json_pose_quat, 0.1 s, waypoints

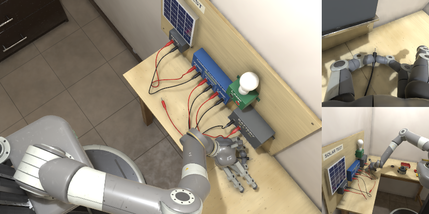R 668 -255 13, 61 -49 -62, -52 -84 16, 4, tips 0 -17 158, 30 115 165, 0 10 159, -30 116 164. Base. Camera 272 -275 1388, 15 26 -95, 85 -52 0
{"arm": {"position": [0.668, -0.255, 0.013], "rotation": [0.186, 0.875, -0.212, 0.393], "gripper": 0.004, "thumb": [0.000, -0.017, 0.158], "index": [0.030, 0.115, 0.165], "middle": [0.000, 0.010, 0.159], "ring": [-0.030, 0.116, 0.164]}, "base": [0.000, 0.000, 0.000]}

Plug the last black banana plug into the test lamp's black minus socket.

{"arm": {"position": [0.662, -0.259, 0.028], "rotation": [0.184, 0.874, -0.210, 0.396], "gripper": 0.000, "thumb": [0.000, 0.004, 0.143], "index": [0.030, 0.104, 0.172], "middle": [0.000, -0.019, 0.137], "ring": [-0.030, 0.106, 0.171]}}
